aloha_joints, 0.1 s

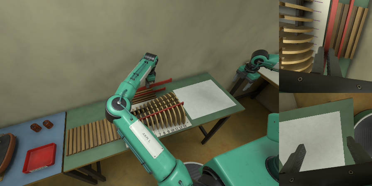R joints 132 71 -124 113 -76 91 -51, 493 -412 980, 0 0 -100, -100 1 0, 82. L joints 108 26 -105 74 103 -92 135, 700 177 989, 0 10 -99, 100 -1 0, 7. Torso joints 530. Base. Camera 106 392 1646, 63 -17 -76, -31 -95 -5
[1.891, 0.454, -1.826, 1.287, 1.802, -1.613, 2.349, 0.07, 2.307, 1.240, -2.164, 1.969, -1.324, 1.590, -0.898, 0.75, 0.530, 0.000, 0.000, 0.000]

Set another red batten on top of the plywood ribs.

[1.927, 0.558, -1.787, 1.499, 1.832, -1.622, 2.464, 0.06, 2.306, 1.240, -2.164, 1.969, -1.324, 1.589, -0.898, 0.75, 0.530, 0.000, 0.000, 0.000]
